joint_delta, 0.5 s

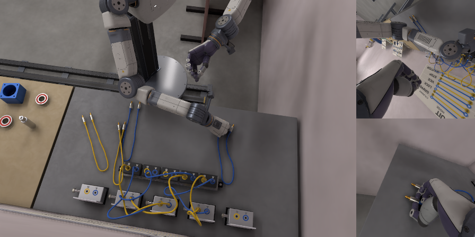R joints 41 29 -32 72 55 -58 5, 683 -212 -5, -3 27 -96, 97 24 4, 0, tips 18 36 105, 18 58 107, 6 43 68, -10 40 61, -21 40 55. L joints 101 10 -99 86 -22 18 5, 539 -250 332, 54 -84 4, 72 48 51, 0, tips 14 -46 122, 22 -51 126, 4 -49 125, -13 -51 122, -28 -53 109. Torso joints 708. Base. Camera 838 -680 1184, -26 28 -92, 75 67 -1

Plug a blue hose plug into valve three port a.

R508507503519500479514499t501505498i501494498m500500496r500501496l499501496 L500500500500500500500501t504479489i497516493m501505497r500499500l500500500
